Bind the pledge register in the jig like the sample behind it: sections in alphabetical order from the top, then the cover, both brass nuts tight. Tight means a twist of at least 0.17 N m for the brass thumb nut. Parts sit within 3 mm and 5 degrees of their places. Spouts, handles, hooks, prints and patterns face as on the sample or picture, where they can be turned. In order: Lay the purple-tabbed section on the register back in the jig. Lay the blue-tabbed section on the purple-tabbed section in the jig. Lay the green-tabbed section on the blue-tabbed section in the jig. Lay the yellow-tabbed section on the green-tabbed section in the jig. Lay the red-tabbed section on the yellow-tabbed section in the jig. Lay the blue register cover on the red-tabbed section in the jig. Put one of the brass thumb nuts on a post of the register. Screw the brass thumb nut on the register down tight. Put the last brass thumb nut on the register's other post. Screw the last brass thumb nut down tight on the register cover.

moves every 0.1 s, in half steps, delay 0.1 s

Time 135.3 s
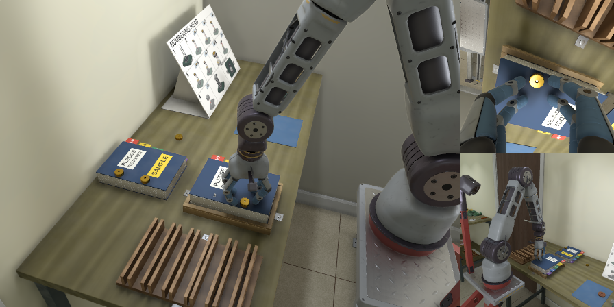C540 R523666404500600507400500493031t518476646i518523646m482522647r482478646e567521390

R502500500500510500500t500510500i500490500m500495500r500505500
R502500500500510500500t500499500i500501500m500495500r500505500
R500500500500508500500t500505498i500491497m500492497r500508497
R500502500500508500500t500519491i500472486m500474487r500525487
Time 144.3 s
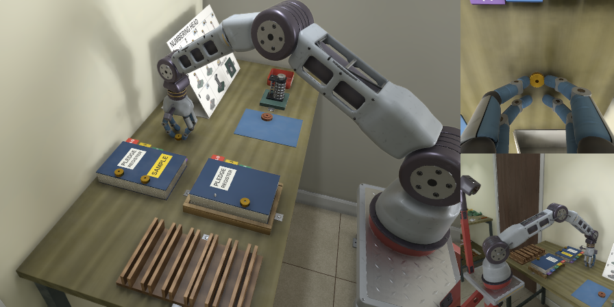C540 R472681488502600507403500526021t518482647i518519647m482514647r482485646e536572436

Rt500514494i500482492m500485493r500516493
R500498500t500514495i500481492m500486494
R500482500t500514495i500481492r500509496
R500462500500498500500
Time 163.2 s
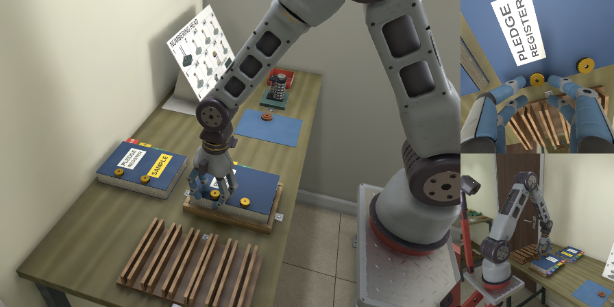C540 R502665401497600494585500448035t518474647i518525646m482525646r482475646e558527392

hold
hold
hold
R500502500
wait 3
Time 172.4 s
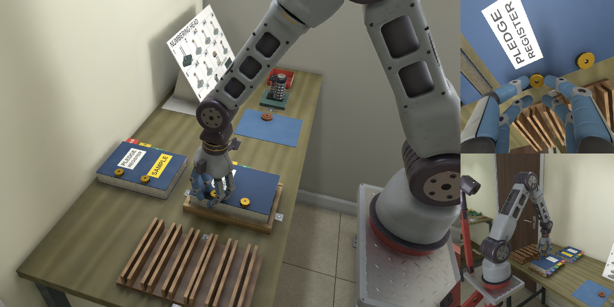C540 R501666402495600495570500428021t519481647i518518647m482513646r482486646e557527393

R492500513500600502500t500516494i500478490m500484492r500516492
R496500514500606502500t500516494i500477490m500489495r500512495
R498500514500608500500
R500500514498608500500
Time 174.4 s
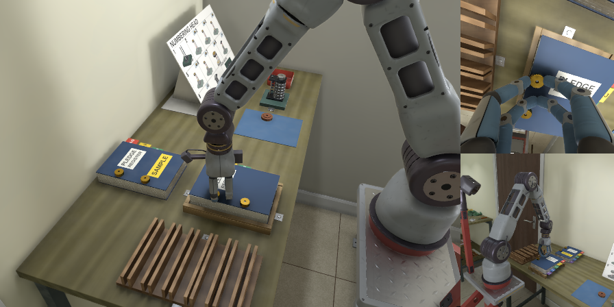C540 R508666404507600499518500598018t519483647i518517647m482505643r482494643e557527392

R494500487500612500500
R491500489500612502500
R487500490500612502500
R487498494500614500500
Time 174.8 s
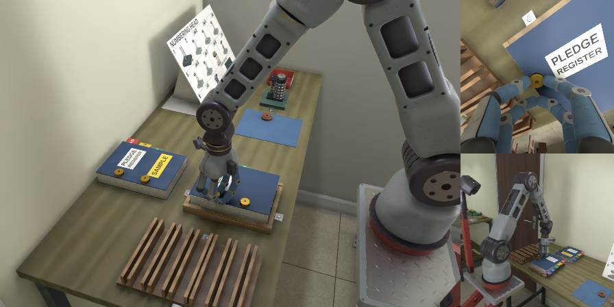C540 R506666401503600494585500552018t519483647i518517646m482505643r482494643e557527393

R484498496500612500500
R488500499500582500500
R496500500500538500500
hold
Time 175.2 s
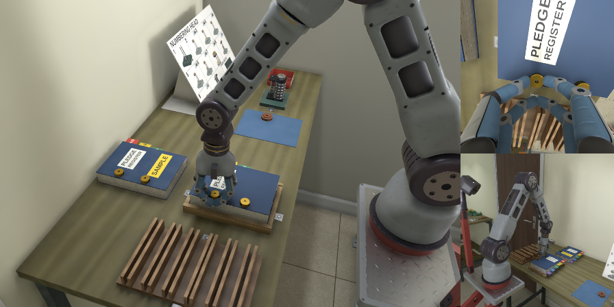C540 R503666400499600493599500486018t519482647i518517646m482505643r482494643e557527392

hold
R500498500500496500500t500512495i500484494m500492496r500508496
R502498500500492500500t500503499i500495499m500498499r500502499
R502498500500490500500t500499500i500501500m500501500r500499500
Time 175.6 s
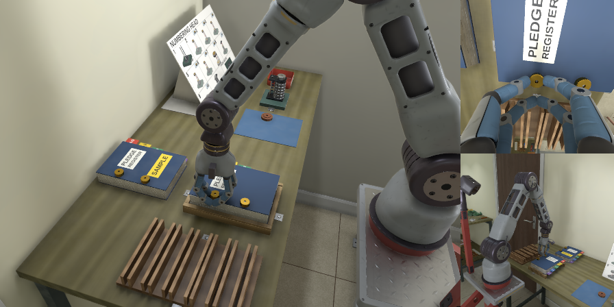C540 R503666400499600493599500487019t519482647i518517647m482505643r482494643e557527392

R502500498500486500500
R504500499500466500500t500500499m500501500r500499500
R508498501500440500500t500499500i500500499
R512496503500414500500t500497500i500503500m500503500r500497500
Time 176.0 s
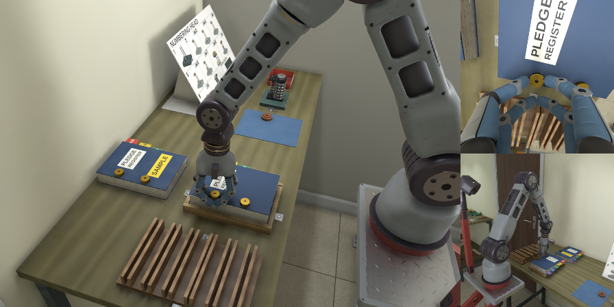C540 R504666400501600493600500507023t519480647i518519647m482507643r482492644e557527392

R513498506500394500500t500493500i500507500m500511502r500489502
R513500510500386498500i500507500m500515503r500486503
R513500512500384498500t500497500i500504500m500513503r500488502
R508500513500384500500m500509502r500492501
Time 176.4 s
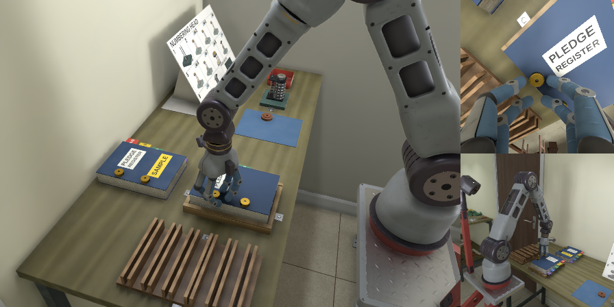C540 R507665402506600495565500576036t519473647i518525647m482518645r482481646e557527392

R506500515500384500500t500501500
R500500516502384500500m500503500
R498500516502384500500
R494500515500384500500
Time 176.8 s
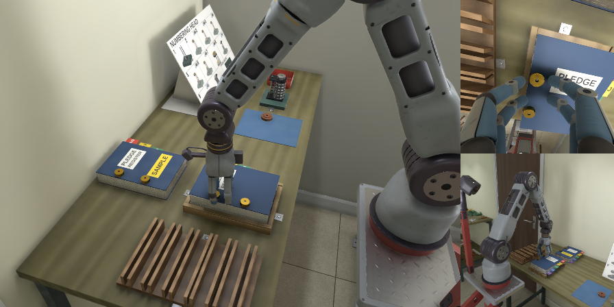C540 R508665405507600502483499599035t519474647i518526647m482525647r482475646e557527392

R492500515500386500500
R489502511500386500500r500499500
R487502508500384498500
R483502506502384500500
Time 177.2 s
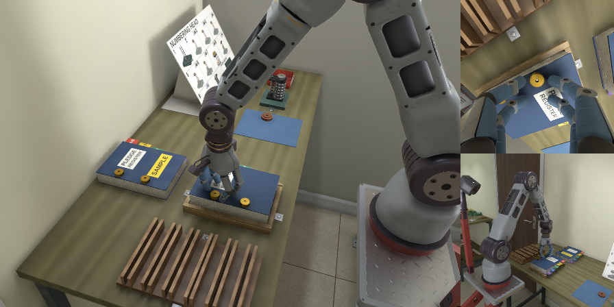C540 R506666408503600506414500551035t519474647i518526647m482525646r482475646e557527392

R486500502502392500500
R492500501500432500500
hold
hold
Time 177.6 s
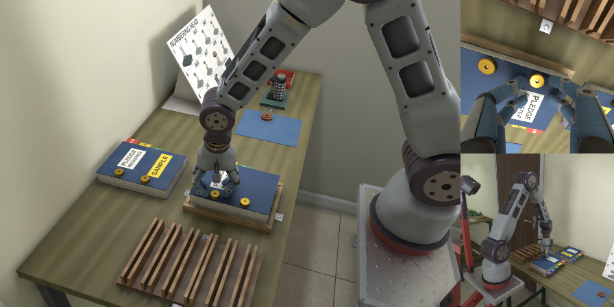C540 R504666409499600507400500491035t519474647i518526647m482525646r482474646e557527393

hold
R498500500502504500500t500504500i500496500m500497500r500503500
R498502500502508500500t500508500i500493500m500493500r500506500
R500502500500510500500t500510500i500490500m500490500r500509500
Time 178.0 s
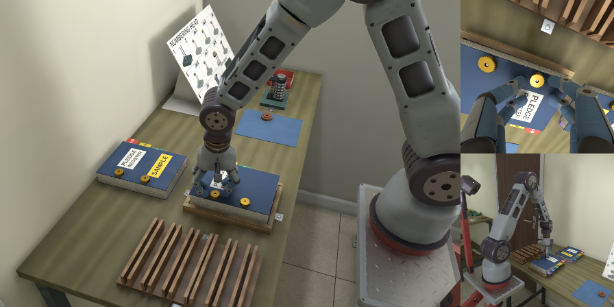C540 R503666409499600508400500493031t519477647i518524647m482524646r482476646e557527392

R502500500500510500500t500506500i500494500m500490500r500510500
R502500500500510500500t500500499i500494500m500495500r500504500
R502500500500514500500i500499499m500497500r500504500
R504500500500534500500t500510497i500489496m500492497r500508497
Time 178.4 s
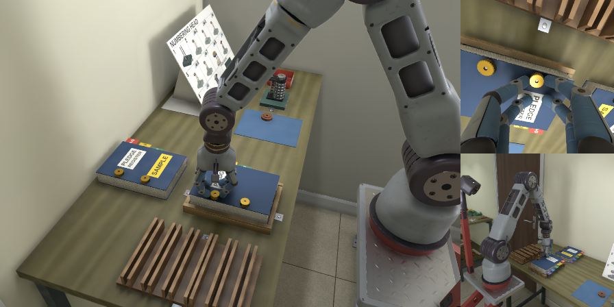C540 R504666409500600508400500500022t519480647i518518648m482514647r482485646e557527392

R508500499500558500500t500518494i500480491m500483492r500517492
R511500495500582500500t500522491i500473487m500477488r500522488
R513500494500598500500i500473487m500484491r500516492
R511500491498606500500r500514493
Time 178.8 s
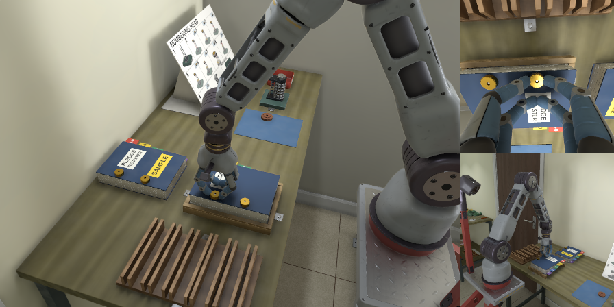C540 R506666409504600507412500548018t519483647i518517647m482505642r482494642e557527392

R509500489498608500500t500519492i500472487
R508500487500606500500
R506500487500606500500
R504500486500606500500
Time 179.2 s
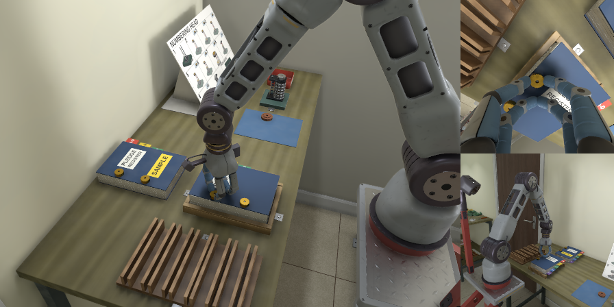C540 R508666406508600502473500596018t519483647i518517647m482505642r482494642e556528392

R500500486500606500500
R496500485500606500500
R496500487500600502500
R497500494500562502500
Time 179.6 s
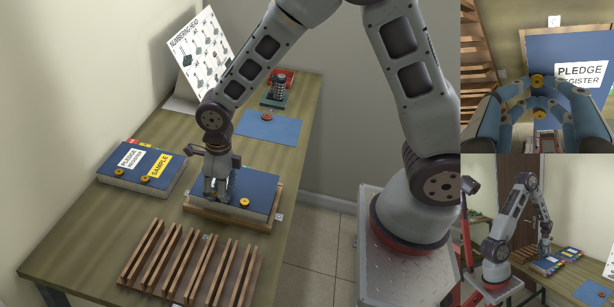C540 R507666403507600496550500586018t518483647i518517647m482505642r482494642e557527393

R500498498500522500500
hold
hold
R500500502500494500500t500515494i500479491m500489495r500510495
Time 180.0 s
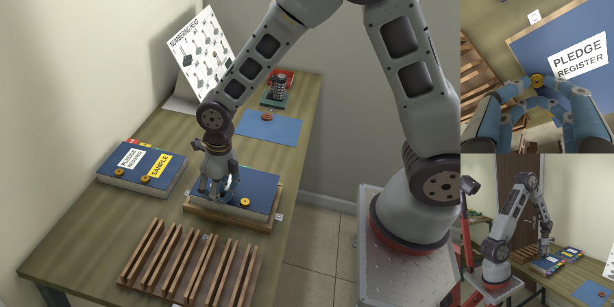C540 R507666402506600495565500576018t518483647i518517647m482505642r482494642e557527393

R500500502500492500500t500505498i500493497m500496498r500504498
R500498502500492500500t500499500i500501500m500501500r500499500
R502498502500486500500
R503498504500464500500
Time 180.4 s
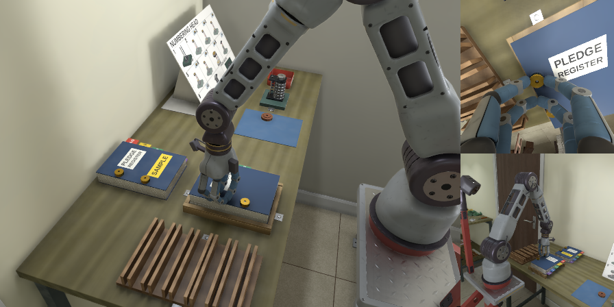C540 R507666402506600495561500579022t518481647i518519647m482506643r482493643e557527393

R503496508500440500500t500499500i500501500m500501500r500499500
R503496510500416500500t500498500i500502500m500502500r500498500
R502498512500400500500t500494499i500506499m500510501r500490501
R500500514502394500500t500493500i500506500m500515503r500486503
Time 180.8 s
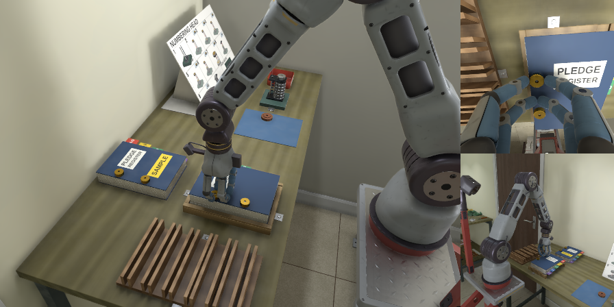C540 R508665404508600499514500599025t519479647i518520647m482508643r482491643e557527393

R498500516502392500500t500496500m500514503r500487503
R494500513500392498500m500509502r500491502
R490500513500392498500t500501500m500505501r500495501
R487502510500392500500
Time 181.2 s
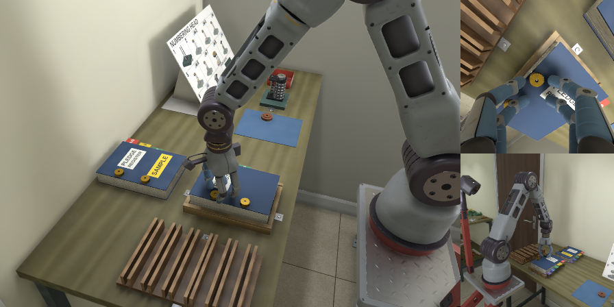C540 R507665408506600505438500578036t519474647i518525647m482523646r482477646e557527392

R487502506500392500500
R487502504500392500500
R486500502500400500500
R490500501500438500500
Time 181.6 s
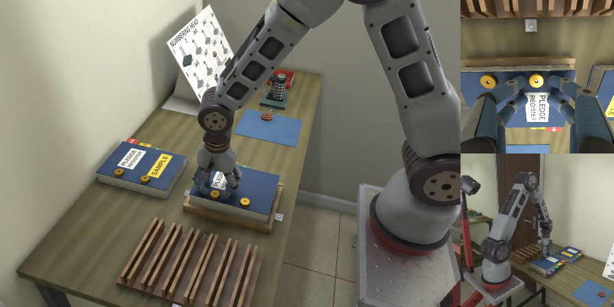C540 R504666409501600507400500509035t519475647i518526647m482525646r482475646e557527392

R496500500500478500500
hold
hold
R502502500502504500500t500503500i500498500m500499501r500501501
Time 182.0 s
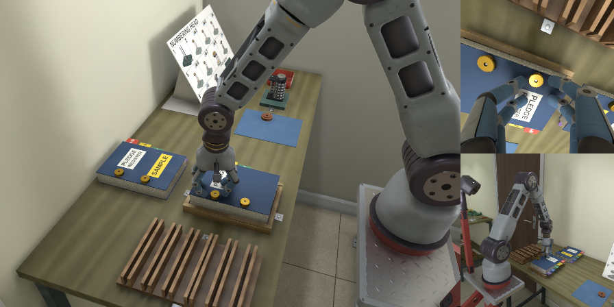C540 R503666409499600507400500490035t519475647i518526647m482525646r482475646e557527392

R504504500502508500500t500506500i500494500m500495501r500504501
R504504500500510500500t500509500i500491500m500492500r500508500
R502502500500510500500t500506500i500489500m500490500r500510500
R502500500500510500500t500506500i500494500m500494500r500506500
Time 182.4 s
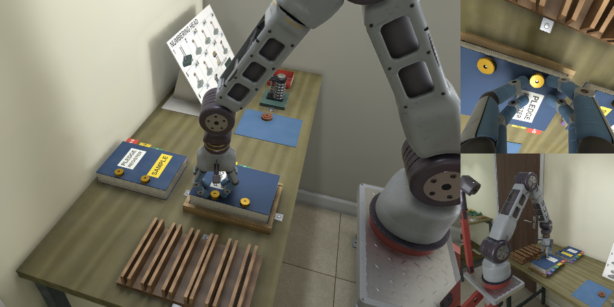C540 R504666409500600508400500496023t519481647i518520647m482519647r482480647e557527392

R502502500500510500500t500501499i500500499m500494500r500505500
R502502500500508500500t500509496i500488495m500490496r500509496
R500502500500508500500t500521490i500470486m500474486r500525487
R500500500500510500500t500531484i500457474m500464475r500536476
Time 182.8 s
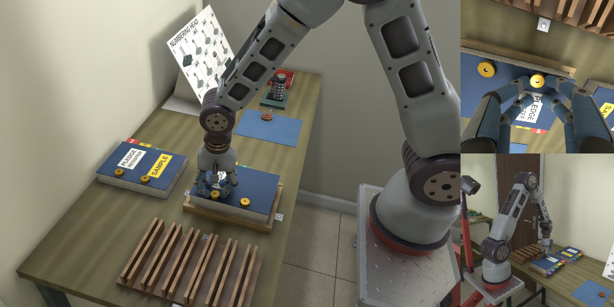C540 R504666409500600508400500503020t519483647i518519647m482508645r482490645e557527392

R502500500500512500500t500534480i500454469m500467475r500534475
R504500500500522500500i500454469r500533476
R504500499500536500500r500532477
R506500499500552500500t500533481
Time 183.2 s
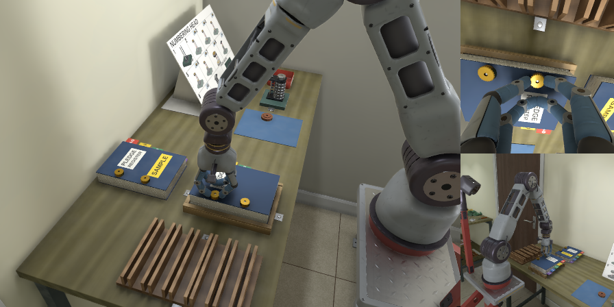C540 R505666409501600508401500517017t518484646i518517646m482504642r482495642e557527392

R508500497500562500500
R509500495500566500500
R509500495500568500500
R507500495500568500500
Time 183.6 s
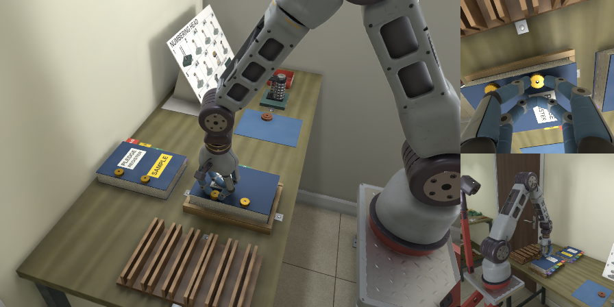C540 R507666408505600507419500559017t518484646i518517646m482504642r482495642e557527392

R507500493500568500500
R507500493500568500500
R505500493500568500500
R503500490500568500500
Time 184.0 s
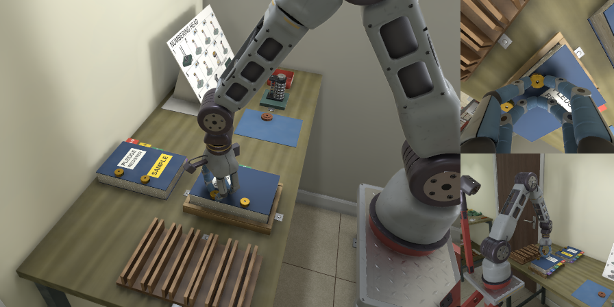C540 R508666407507600504459500591017t518484646i518517646m482504642r482495642e556528392

R503500490500568502500
R501500492500568502500
R501500492498568500500
R499498492498568500500
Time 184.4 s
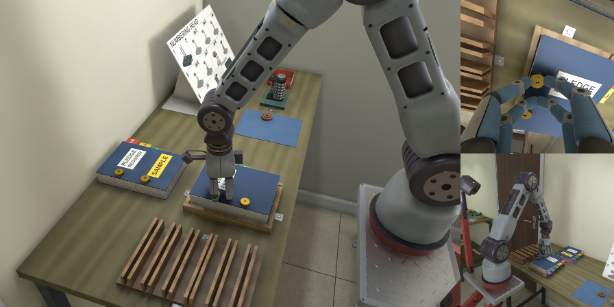C540 R508666404508600500509500600017t518484646i518517646m482504642r482495642e556528393

R499500492500568500500
R497500492500568500500
R497498492500564500500
R499500496500540500500i499455470m500468477
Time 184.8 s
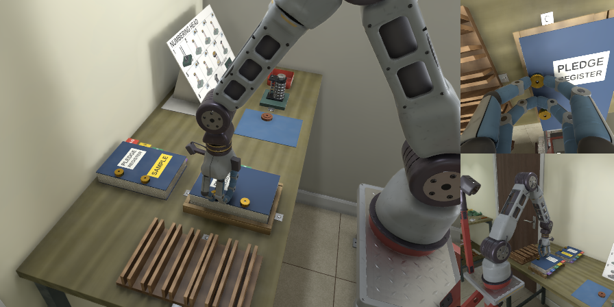C540 R507666402507600496556500583017t518484646i518517646m482504642r482495642e556528393

R500500498500514500500
hold
hold
R502498500500496500500t501525487i499464480m500475484r500525484
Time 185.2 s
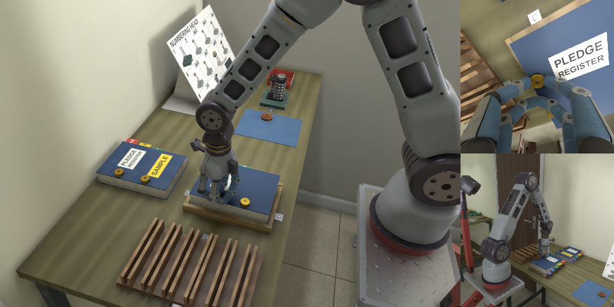C540 R507666402506600495565500576017t517484646i518517646m482504642r482495642e556528393

R504498502500492500500t500509497i500486496m500491496r500509496
R504498502500492500500t500499500i500500501m500500501r500500501
R502498502500488500500i500501500m500500499r500499500
R503498504500466500500m500500499
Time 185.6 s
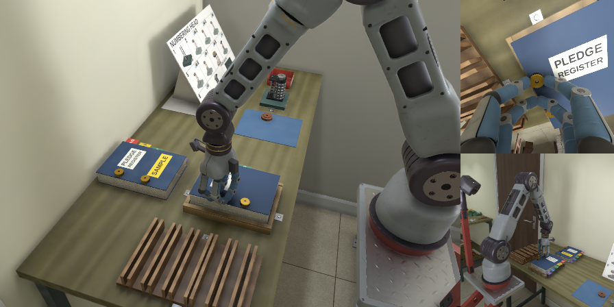C540 R508666402506600495561500579021t517481647i518518647m482506643r482493643e557527393

R505498509500438500500t500501499i500501499m500500499r500500499
R505496511500416500500t500499499i500502499m500502499r500498499
R502496514500400500500t500494499i500506499m500510501r500490501
R498498514500394500500t501491500i500507500m500515503r500486503
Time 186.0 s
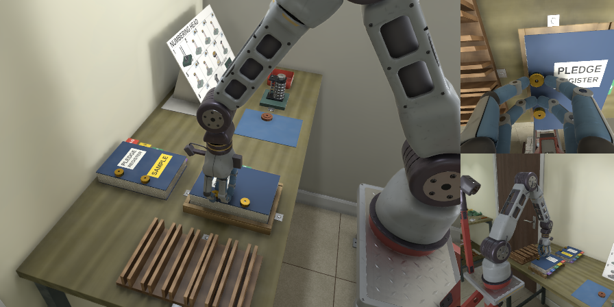C540 R508665404508600499515500599024t517480646i518520646m482508642r482491642e557527393

R496500516500392500500t501495500i500505500m500514503r500487503
R494500513500392500500t501499500i500502500m500510502r500491502
R490502513502392500500m500506501r500495501
R489502511502392500500m500503501r500497501
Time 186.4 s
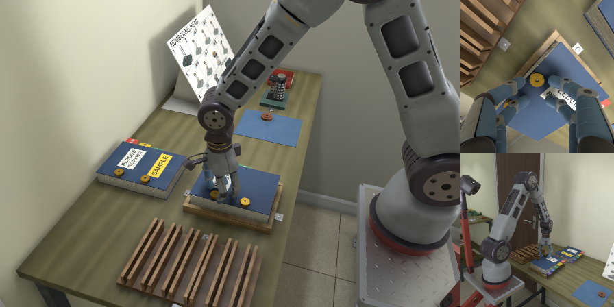C540 R508665408506600504438500579036t519474646i518526646m482523646r482477646e557527392

R487502506500392498500
R485500504500392500500
R486500502500400500500
R492500501502438500500
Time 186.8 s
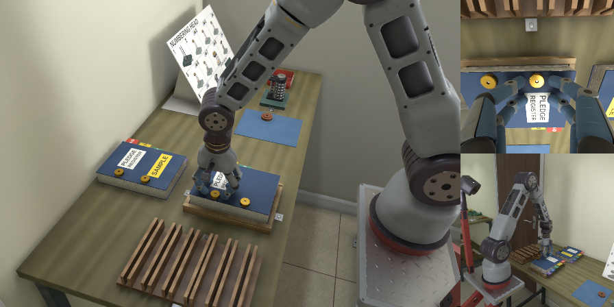C540 R504666409501600507400500509036t519474646i518526646m482525646r482475646e557527392

R496500500502478500500
R500500500500496500500
hold
hold
